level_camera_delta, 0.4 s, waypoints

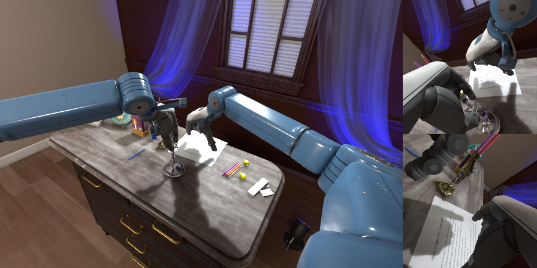R 13 524 766, 12 98 13, -70 -1 72, 100, tips 21 -16 175, 22 148 176, 9 62 105, -14 57 94, -30 55 84. L -95 433 606, 17 99 0, -1 0 -100, 12, tips 22 -46 175, 31 -97 178, 1 -62 104, -15 -57 93, -30 -56 84. Camera 567, 2 54 84, 100 -3 0

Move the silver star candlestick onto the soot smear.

R500500500500500500499t500500500i500500500m500500500r500500500l501500500 L500500500500500500488t502482495i502515495m500501496r500500497l501500497
